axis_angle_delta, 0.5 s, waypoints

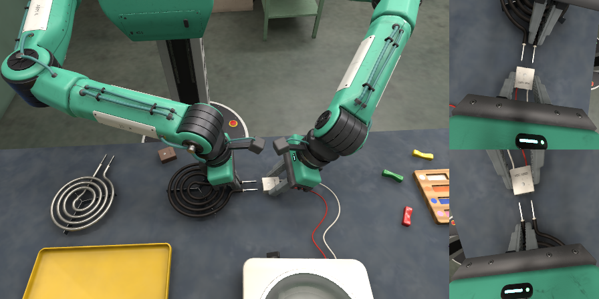R 615 195 15, 0 28 -96, 100 2 1, 7. L 625 286 18, 1 -51 -86, -100 -1 0, 34. Camera 954 189 614, -59 -2 -81, 3 100 -5

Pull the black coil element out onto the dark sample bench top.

right position: 0.6 -1.7 2.3; rotation: -1.00 0.05 -0.04 0.5; gripper: 0.0
left position: 0.0 0.0 0.0; gripper: 0.1
